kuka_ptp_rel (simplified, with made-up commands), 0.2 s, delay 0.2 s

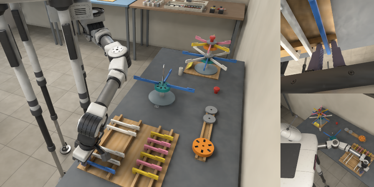R joints 73 91 101 50 67 84 -82, 109 -639 841, -20 16 -97, -62 -79 0, 19. Torso joints 626. Base. Camera 187 -1162 1538, 21 76 -61, 96 -27 -1

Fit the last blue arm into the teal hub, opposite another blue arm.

PTP_REL {A1 -0.08, A2 0.39, A3 -0.15, A4 0.21, A5 -0.16, A6 0.33, A7 -0.14}
GRIP(0.0)
